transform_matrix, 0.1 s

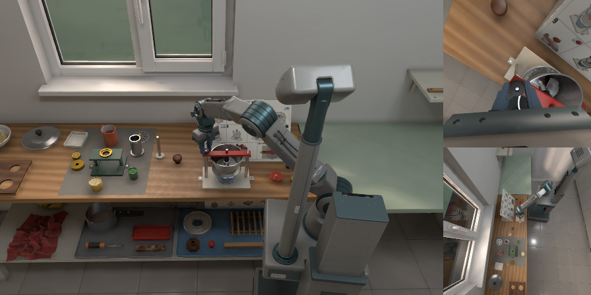R 381 487 184, 0 0 -100, 73 -68 -1, 27. Base. Camera -811 311 1272, 74 7 -67, 10 -99 1
matrix: 0.681 0.732 -0.005 0.381 0.732 -0.681 0.004 0.487 -0.001 -0.006 -1.000 0.184; gripper: 0.027
base: 0.000 0.000 0.000

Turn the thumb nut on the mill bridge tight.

matrix: 0.681 0.732 -0.005 0.381 0.732 -0.681 0.003 0.487 -0.001 -0.006 -1.000 0.184; gripper: 0.038
base: 0.000 0.000 0.001
